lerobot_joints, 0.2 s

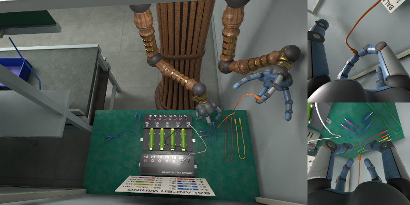R joints -20 2 -25 106 1 -78 -45, 516 182 195, 36 35 -87, -7 93 35, 60, tips 0 -39 179, 39 0 179, 0 40 179, -40 0 179. L joints 7 12 31 140 72 -86 -25, 606 296 702, 82 -57 0, -5 -7 -100, 4, tips 0 12 162, 115 0 177, 0 -12 162, -115 0 177. Torso joints 623. Base. Camera 934 -63 1466, -39 -11 -92, -4 99 -10
{"right_j1.pos": -19.7, "right_j2.pos": 2.2, "right_j3.pos": -25.2, "right_j4.pos": 105.7, "right_j5.pos": 0.7, "right_j6.pos": -77.6, "right_j7.pos": -44.8, "right_grip.pos": 31, "right_thumb_x.pos": 0.0, "right_thumb_y.pos": -39.3, "right_thumb_z.pos": 179.1, "right_index_x.pos": 39.4, "right_index_y.pos": 0.2, "right_index_z.pos": 178.7, "right_middle_x.pos": 0.2, "right_middle_y.pos": 39.9, "right_middle_z.pos": 178.8, "right_ring_x.pos": -39.7, "right_ring_y.pos": 0.2, "right_ring_z.pos": 179.1, "left_j1.pos": 7.2, "left_j2.pos": 11.6, "left_j3.pos": 31.3, "left_j4.pos": 140.0, "left_j5.pos": 72.1, "left_j6.pos": -86.5, "left_j7.pos": -25.4, "left_grip.pos": 2, "left_thumb_x.pos": 0.0, "left_thumb_y.pos": 11.7, "left_thumb_z.pos": 162.5, "left_index_x.pos": 115.4, "left_index_y.pos": -0.1, "left_index_z.pos": 176.7, "left_middle_x.pos": 0.2, "left_middle_y.pos": -12.0, "left_middle_z.pos": 161.8, "left_ring_x.pos": -115.4, "left_ring_y.pos": 0.0, "left_ring_z.pos": 177.0, "t1.pos": 623.0, "forward.pos": 0.0, "left.pos": 0.0, "turn_left.pos": 0.0}

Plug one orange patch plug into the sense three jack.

{"right_j1.pos": -19.7, "right_j2.pos": 2.3, "right_j3.pos": -25.2, "right_j4.pos": 105.7, "right_j5.pos": 0.7, "right_j6.pos": -77.6, "right_j7.pos": -44.8, "right_grip.pos": 30, "right_thumb_x.pos": 0.0, "right_thumb_y.pos": -38.7, "right_thumb_z.pos": 179.0, "right_index_x.pos": 38.6, "right_index_y.pos": 0.2, "right_index_z.pos": 178.7, "right_middle_x.pos": 0.2, "right_middle_y.pos": 40.0, "right_middle_z.pos": 178.8, "right_ring_x.pos": -39.1, "right_ring_y.pos": 0.2, "right_ring_z.pos": 179.0, "left_j1.pos": 7.2, "left_j2.pos": 11.6, "left_j3.pos": 31.3, "left_j4.pos": 140.0, "left_j5.pos": 72.1, "left_j6.pos": -86.5, "left_j7.pos": -25.4, "left_grip.pos": 0, "left_thumb_x.pos": 0.0, "left_thumb_y.pos": 0.6, "left_thumb_z.pos": 153.6, "left_index_x.pos": 115.5, "left_index_y.pos": -0.1, "left_index_z.pos": 176.6, "left_middle_x.pos": -0.4, "left_middle_y.pos": 6.0, "left_middle_z.pos": 146.8, "left_ring_x.pos": -115.2, "left_ring_y.pos": 0.0, "left_ring_z.pos": 177.1, "t1.pos": 623.0, "forward.pos": 0.0, "left.pos": 0.1, "turn_left.pos": 0.0}
